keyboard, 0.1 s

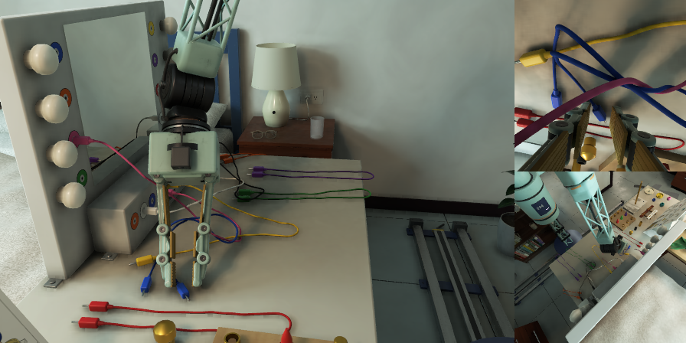R -134 449 593, 1 78 -62, 100 1 2, 32. Camera 479, -1 41 91, 100 2 0

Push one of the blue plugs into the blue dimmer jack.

> a1 s1 i1 q3
